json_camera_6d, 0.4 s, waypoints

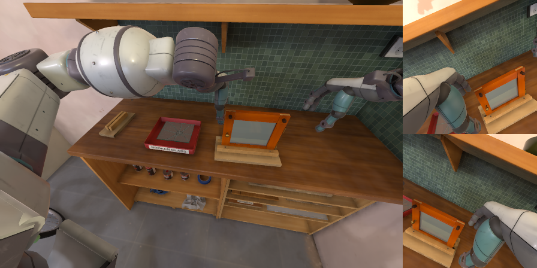R 373 -61 482, -15 62 77, 12 -76 63, 79, tips 21 8 153, 30 108 154, 6 108 155. L 72 -87 510, 20 63 75, -16 77 -61, 80, tips 21 -8 153, 30 -108 155, 6 -108 154. Base. Head 22 43. Camera 605, 0 -73 -69
{"right": {"position": [0.373, -0.061, 0.482], "rotation": [-0.981, -0.188, -0.038, 0.122, -0.765, 0.633], "gripper": 0.079, "thumb": [0.021, 0.008, 0.153], "index": [0.030, 0.108, 0.154], "middle": [0.006, 0.108, 0.155]}, "left": {"position": [0.072, -0.087, 0.510], "rotation": [0.967, -0.004, -0.253, -0.157, 0.775, -0.613], "gripper": 0.080, "thumb": [0.021, -0.008, 0.153], "index": [0.030, -0.108, 0.155], "middle": [0.006, -0.108, 0.154]}, "base": [0.000, 0.000, 0.000], "head": [0.381, 0.756]}

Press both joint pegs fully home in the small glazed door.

{"right": {"position": [0.379, -0.053, 0.473], "rotation": [-0.981, -0.188, -0.037, 0.122, -0.760, 0.639], "gripper": 0.079, "thumb": [0.021, 0.009, 0.153], "index": [0.030, 0.107, 0.154], "middle": [0.006, 0.107, 0.155]}, "left": {"position": [0.063, -0.079, 0.502], "rotation": [0.969, 0.002, -0.248, -0.159, 0.772, -0.615], "gripper": 0.079, "thumb": [0.021, -0.008, 0.153], "index": [0.029, -0.107, 0.155], "middle": [0.006, -0.107, 0.154]}, "base": [0.000, 0.000, 0.000], "head": [0.378, 0.755]}
